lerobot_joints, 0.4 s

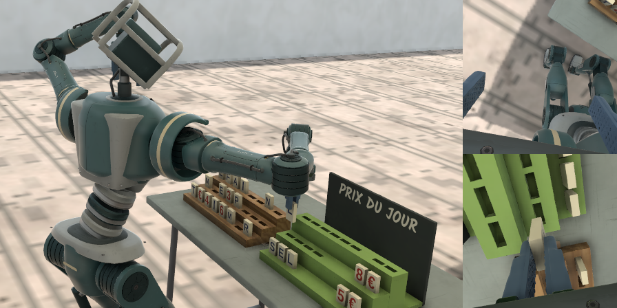R joints 105 88 -102 124 -87 92 -36, 333 -375 167, 0 3 -100, -95 31 1, 11. L joints 157 63 -107 115 137 -115 59, 268 277 434, 1 0 -100, 0 -100 0, 110. Torso joints 383. Base. Camera -1053 -1325 846, 72 62 -31, 66 -75 4
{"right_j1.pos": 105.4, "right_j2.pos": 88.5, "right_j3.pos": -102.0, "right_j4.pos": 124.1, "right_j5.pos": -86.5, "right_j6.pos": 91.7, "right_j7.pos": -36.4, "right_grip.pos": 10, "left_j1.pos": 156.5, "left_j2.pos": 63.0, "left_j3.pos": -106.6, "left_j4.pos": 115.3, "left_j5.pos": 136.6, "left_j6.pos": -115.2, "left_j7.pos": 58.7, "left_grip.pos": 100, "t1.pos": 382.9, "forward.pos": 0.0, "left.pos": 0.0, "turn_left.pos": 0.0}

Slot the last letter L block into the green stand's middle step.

{"right_j1.pos": 102.7, "right_j2.pos": 101.6, "right_j3.pos": -99.6, "right_j4.pos": 117.1, "right_j5.pos": -89.8, "right_j6.pos": 93.7, "right_j7.pos": -56.4, "right_grip.pos": 0, "left_j1.pos": 156.5, "left_j2.pos": 63.0, "left_j3.pos": -106.6, "left_j4.pos": 115.3, "left_j5.pos": 136.5, "left_j6.pos": -115.2, "left_j7.pos": 58.7, "left_grip.pos": 100, "t1.pos": 382.9, "forward.pos": -0.1, "left.pos": 0.1, "turn_left.pos": 0.0}
